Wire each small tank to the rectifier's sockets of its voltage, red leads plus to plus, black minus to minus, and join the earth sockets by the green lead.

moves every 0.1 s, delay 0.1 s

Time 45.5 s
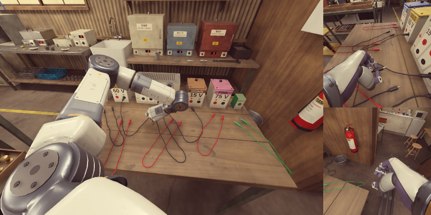C541 R631561276504586551600500491022t515529624i521565626m504565625r488566622l472568609e629539177 L488618373493587549597494524001t518466606i519444608m507456565r490459558l479460552e444544350 E539541

L466498543501513490500m500499498r500499499l500499499
L463508548501514489500i501508496r500499499l500499499
L464510549501514489500t501491496i502509495r500499499
L466515545502513490500t501489495i502511494r500499499
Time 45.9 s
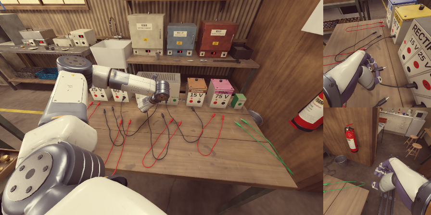C541 R631561276504586551600500491022t515529624i521565626m504565625r488566622l472568609e629539177 L476619390515586549598480507001t517466606i519444608m507455563r490458556l478459551e422547343 E539541

L471520537502512491500t502488494i503512493
L481523524501509494500t502487493i503513492
L491522512501505496500t502485492i503515491
L498514504
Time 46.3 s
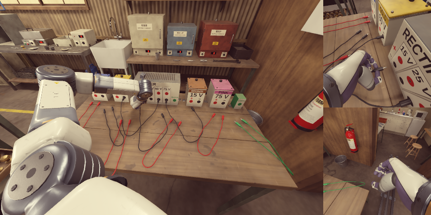C541 R631561276504586551600500491022t515529624i521565626m504565625r488566622l472568609e629540177 L468627401528583548595471494001t517466606i519444608m507455563r490457556l478459551e414551338 E539541

L499506501t501489494i502511493
L500500500500500500500t501494497i501507496r499499499
hold
Li497506497
